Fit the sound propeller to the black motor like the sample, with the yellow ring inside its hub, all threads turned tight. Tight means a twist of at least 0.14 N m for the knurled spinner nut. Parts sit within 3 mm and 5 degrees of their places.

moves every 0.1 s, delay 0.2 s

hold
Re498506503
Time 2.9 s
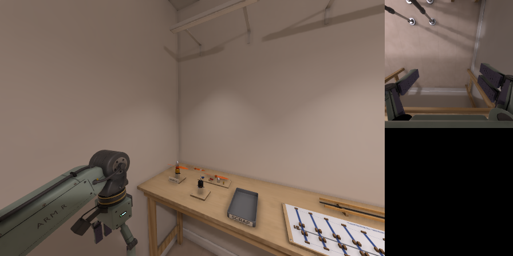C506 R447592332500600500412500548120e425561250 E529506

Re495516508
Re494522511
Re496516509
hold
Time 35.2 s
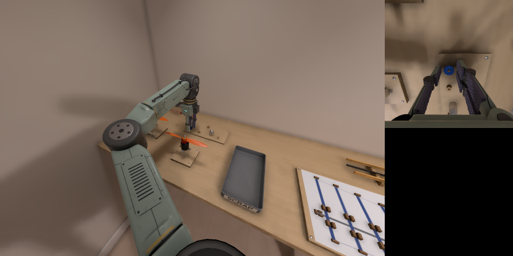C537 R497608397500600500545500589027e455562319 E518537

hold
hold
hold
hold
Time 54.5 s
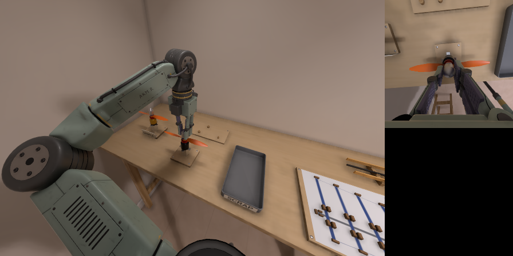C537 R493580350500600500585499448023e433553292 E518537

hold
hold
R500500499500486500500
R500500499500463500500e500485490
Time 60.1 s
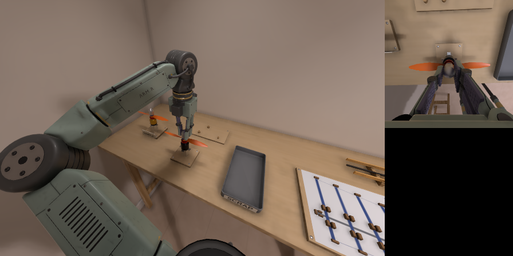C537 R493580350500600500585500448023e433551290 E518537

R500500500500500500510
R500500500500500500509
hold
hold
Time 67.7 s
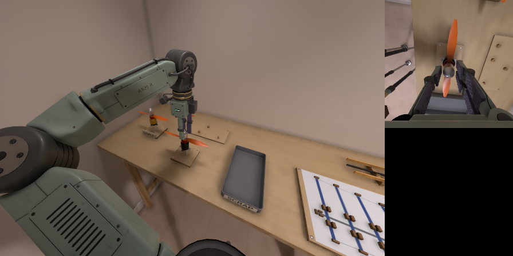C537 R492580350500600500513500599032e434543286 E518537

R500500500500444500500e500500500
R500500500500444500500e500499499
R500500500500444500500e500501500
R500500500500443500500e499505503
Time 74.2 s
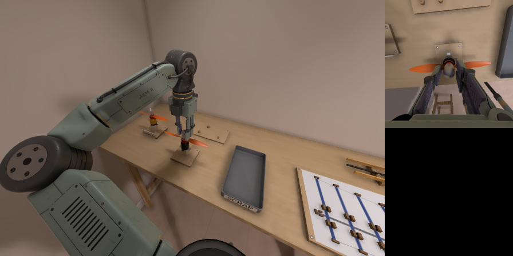C537 R493580350500600500585500447033e433552291 E518537

R506468497e509480501
R512463494e513477503
R521467490e515478505
R528475486e515480505
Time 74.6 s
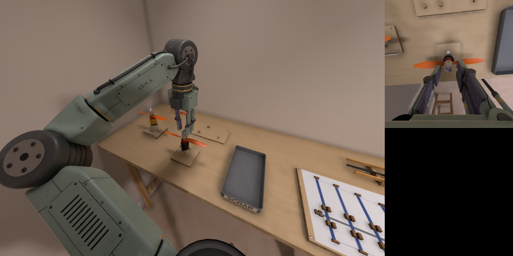C537 R494570350500600500585500447041e437545292 E518537

R525483487e512485505
R518491490e508491504
R509497495e504496502
R504499499
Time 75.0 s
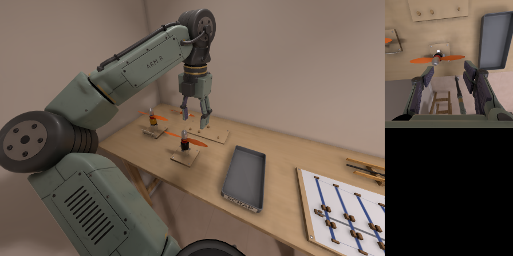C537 R504560344500600501585501447071e441539294 E518537

hold
hold
hold
hold
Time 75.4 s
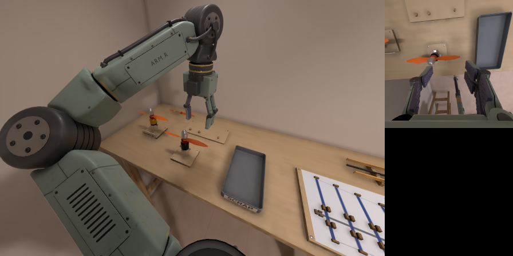C537 R506560344500600500585500447071e442538294 E518537

hold
hold
hold
hold
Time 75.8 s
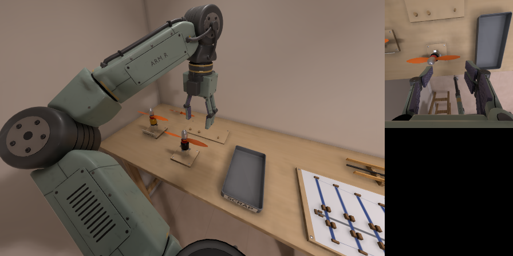C537 R506560344500600500585500447071e442539294 E518537

hold
hold
hold
hold
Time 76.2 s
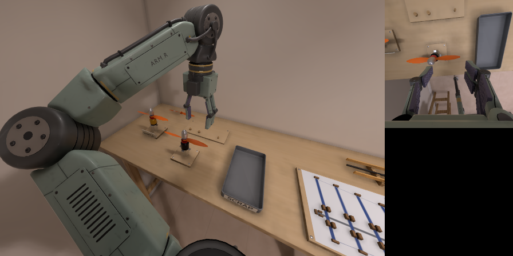C537 R506560344500600500585500447071e442539294 E518537

done
